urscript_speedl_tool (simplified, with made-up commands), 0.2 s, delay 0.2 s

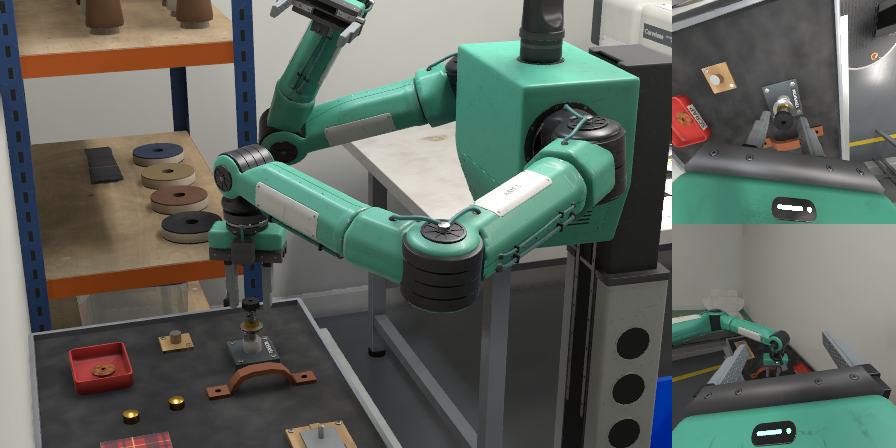R -47 340 1754, -33 11 -94, -89 -36 27, 110. L -138 717 1509, 0 100 1, 99 0 -14, 41. Camera 817, 0 37 93, 100 1 0

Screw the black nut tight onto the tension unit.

right: speedl(in_tool([0.000, 0.000, 0.000, 0.00, 0.00, 0.00]), a=5)
right: rq_move(0)
left: speedl(in_tool([0.000, 0.000, 0.000, 0.01, 0.01, -2.08]), a=5)
left: rq_move(160)
